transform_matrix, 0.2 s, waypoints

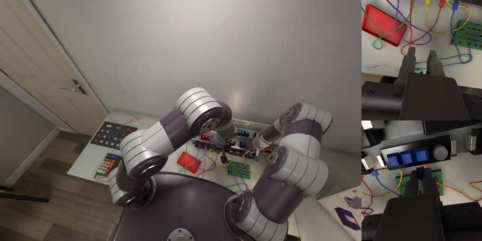R 431 -323 117, 8 1 -100, -1 -100 -1, 11. L 339 -104 231, 7 0 -100, 0 -100 0, 23. Base. Camera 13 14 908, 57 13 -81, 22 -98 0
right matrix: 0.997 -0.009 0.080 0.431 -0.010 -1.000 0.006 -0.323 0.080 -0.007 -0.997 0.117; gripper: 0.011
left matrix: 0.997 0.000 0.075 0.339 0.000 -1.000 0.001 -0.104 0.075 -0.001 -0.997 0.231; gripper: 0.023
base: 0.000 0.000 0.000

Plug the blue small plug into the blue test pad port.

right matrix: 0.997 -0.008 0.081 0.439 -0.009 -1.000 0.006 -0.323 0.081 -0.006 -0.997 0.117; gripper: 0.000
left matrix: 0.997 0.000 0.074 0.339 0.000 -1.000 0.001 -0.104 0.074 -0.001 -0.997 0.231
